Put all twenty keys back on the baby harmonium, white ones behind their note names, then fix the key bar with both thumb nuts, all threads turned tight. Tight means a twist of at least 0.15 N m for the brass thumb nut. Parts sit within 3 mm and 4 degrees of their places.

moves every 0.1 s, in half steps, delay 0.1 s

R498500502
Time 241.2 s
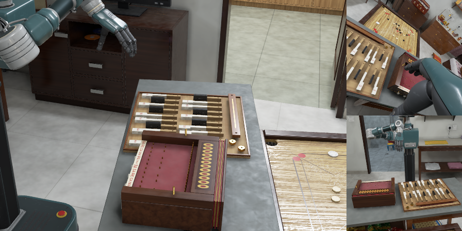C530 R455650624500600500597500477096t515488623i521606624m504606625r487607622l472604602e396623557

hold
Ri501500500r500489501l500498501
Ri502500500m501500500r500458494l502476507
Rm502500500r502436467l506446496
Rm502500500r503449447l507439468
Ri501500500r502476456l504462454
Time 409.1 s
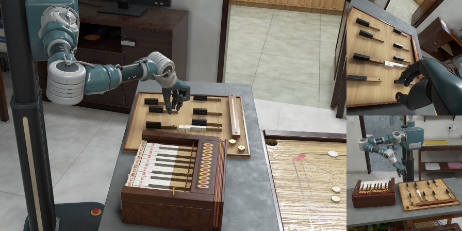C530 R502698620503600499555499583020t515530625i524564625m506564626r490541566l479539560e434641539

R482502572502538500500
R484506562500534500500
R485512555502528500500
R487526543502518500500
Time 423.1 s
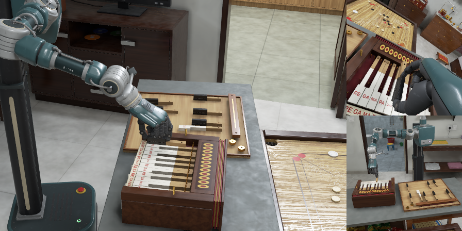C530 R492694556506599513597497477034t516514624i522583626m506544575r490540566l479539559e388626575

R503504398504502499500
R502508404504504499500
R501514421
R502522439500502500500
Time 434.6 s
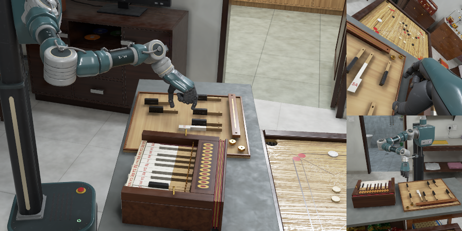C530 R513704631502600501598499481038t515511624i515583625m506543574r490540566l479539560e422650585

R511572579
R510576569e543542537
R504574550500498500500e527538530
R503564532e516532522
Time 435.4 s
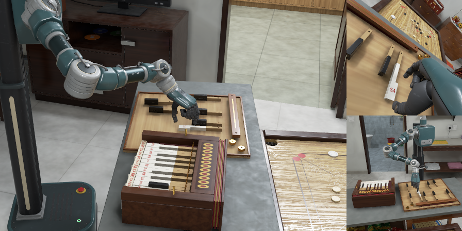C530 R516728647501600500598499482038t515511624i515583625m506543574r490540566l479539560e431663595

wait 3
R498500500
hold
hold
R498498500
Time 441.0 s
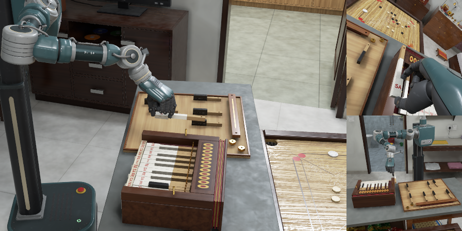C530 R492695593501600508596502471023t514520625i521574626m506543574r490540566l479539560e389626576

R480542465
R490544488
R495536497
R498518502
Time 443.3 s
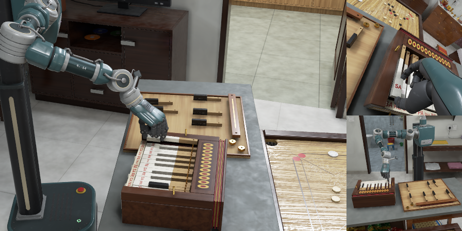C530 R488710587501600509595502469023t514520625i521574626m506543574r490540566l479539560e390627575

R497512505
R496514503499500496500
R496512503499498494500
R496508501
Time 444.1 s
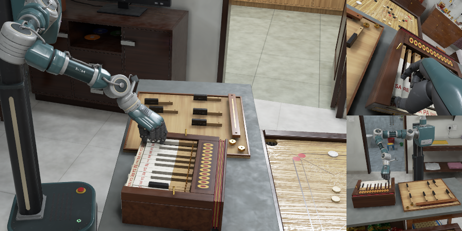C530 R488713587505599509595498470023t514521625i521574626m506543574r490540566l479539560e390627575

hold
hold
hold
Rt500501500i500499500
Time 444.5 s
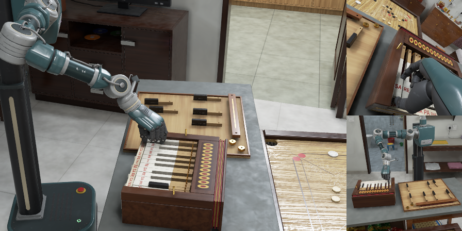C530 R488714588505599509595498469023t514521625i521574626m506543574r490540566l479539560e390627575

Rt500499500i500499500
Ri500501500
Rt500499500i500501500
Rt500499500i500502500
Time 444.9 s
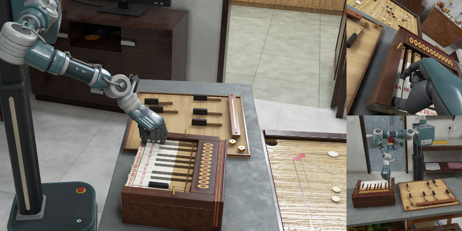C530 R488714588505599509595498469026t514519625i521576626m506543574r490540566l479539560e390627575

Rt500497500i500502500
Rt501490500i499509500
Rt501486500i497514500
Rt501487499i496512499
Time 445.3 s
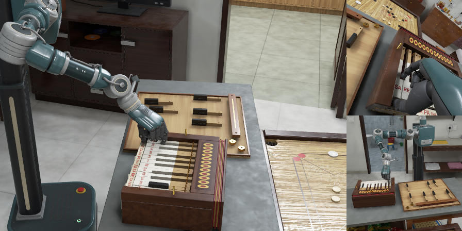C530 R488714588505599510595498469039t514510625i520585626m506543574r490540566l479539560e390627575

Rt501493499
Ri496505499
hold
R498498498i496505499
R497494496i496505499
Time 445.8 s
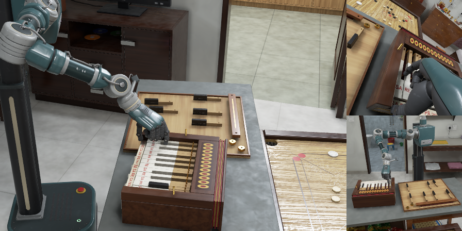C530 R488713589505599510595498470048t515503624i517589626m506543574r490540566l479539560e390627575

R497486496i496506499
R497476496
R498460498i496505499
R497440509i500499500
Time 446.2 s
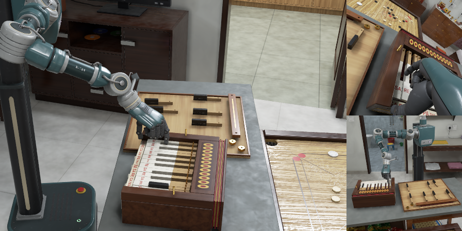C530 R488710588505599509595498469051t515503624i513595625m506543574r490540566l479539560e388626576

R495436533498498500500i502496500
R493452568496492499500
R494474594494488499500
R493490605492486499500
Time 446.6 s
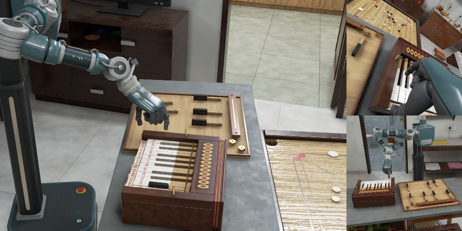C530 R487699597505600507596497473049t515503624i515591625m506543574r490540566l479539560e387624576

R492498609492484499500
R492504607492484499500
R493520601494486499500
R493544588494488499500
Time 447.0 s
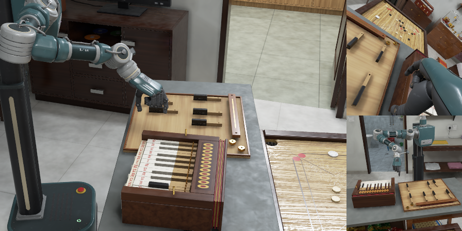C530 R486699619505600502599495484049t515503624i515591625m506543574r490540566l479539560e394630576

R493566566496492499500
R496580535
R496582513
R497574505
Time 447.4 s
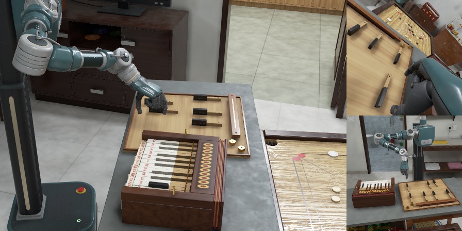C530 R485714630506600500599494488049t515503624i515591625m506543574r490540566l479539560e403639577

R496558503
R496544501
R498526500
hold
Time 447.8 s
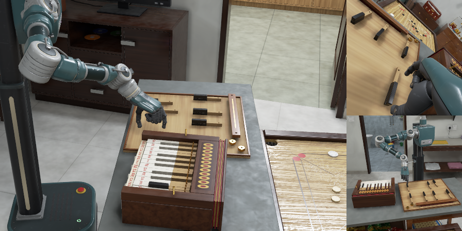C530 R485726630506600500599494488049t515503624i515591625m506543574r490540566l479539560e405643578

R498500502
hold
hold
R496510503502498500500
R497522505
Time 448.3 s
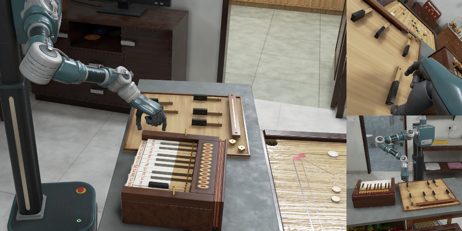C530 R485726630506600500599494488049t515503624i515591625m506543574r490540566l479539560e406644578

R496526503502498502500
R496524503
R496514503
R498506502
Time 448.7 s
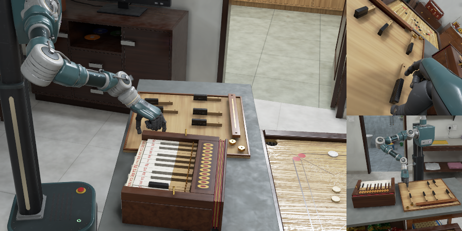C530 R484732631505600502599495490049t515503624i515591625m506543574r490540566l479539560e407646578

hold
hold
hold
Rt502514501i506487501
hold
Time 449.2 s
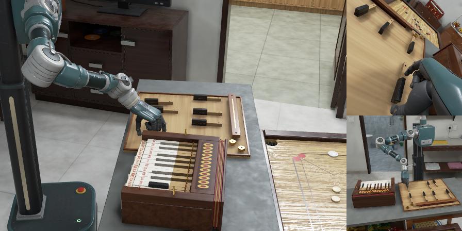C530 R485732631505600502599495490049t515503624i515591625m506543574r490540566l479539560e407646579

Rt501512500
Rt500507499i502494499
Rt500510498i502491499
Ri501488499
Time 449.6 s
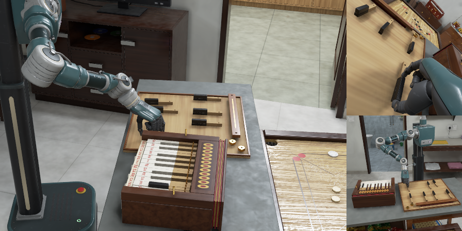C530 R485732631505600502599495490035t516513625i521582626m506543574r490540566l479539560e407646579

Rt500510499i500486498
Ri498486498
Ri497486498
Ri497487498
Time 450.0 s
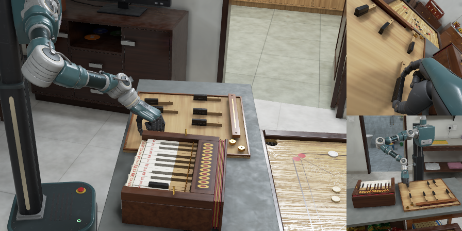C530 R485732631505600502599495490034t515512624i522580625m506543574r490540566l479539560e407646579

hold
hold
R498490502
R498480502
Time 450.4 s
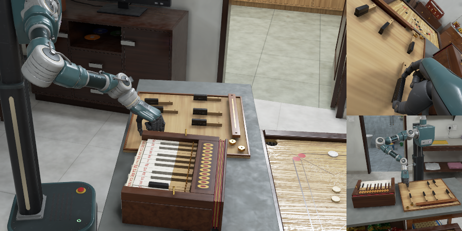C530 R485732631505600502599495490035t515512624i520580625m506543574r490540566l479539560e407646578

R498466500
R498458500
R496470503
hold
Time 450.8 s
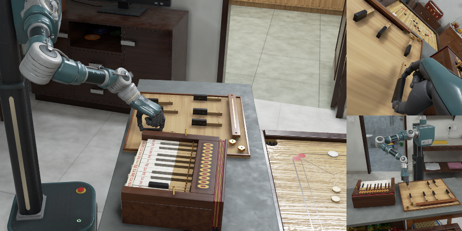C530 R485725631505600502599495490035t515512624i520580625m506543574r490540566l479539560e405643578

R498498502
hold
R498494502
R498478502
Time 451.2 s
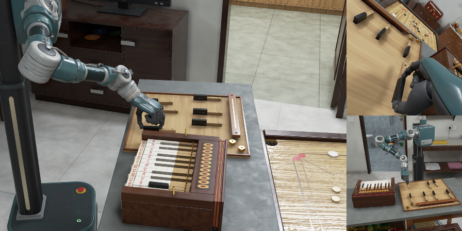C530 R484725631505600502599495490035t515512624i520580625m506543574r490540566l479539560e405642578

R498460500
R498440500
R498424500
R501406492
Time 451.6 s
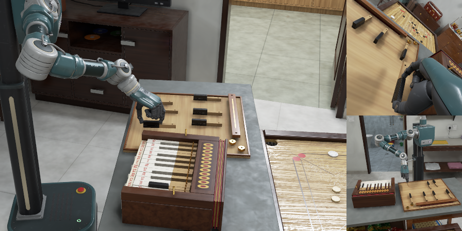C530 R485715631505600502599495490035t515512624i520580625m506543574r490540566l479539560e402638577

R502402477502502500500
R505418446504502499500
R506444416506504499500e443458497
R509470395506504499500
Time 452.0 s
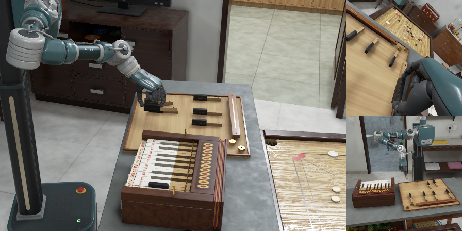C530 R486697622506600503599495489035t515512624i520580625m506543574r490540566l479539560e392628575

R511488387506504501500
R511498387506504501500
R512498389506504499500
R510498389506504499500
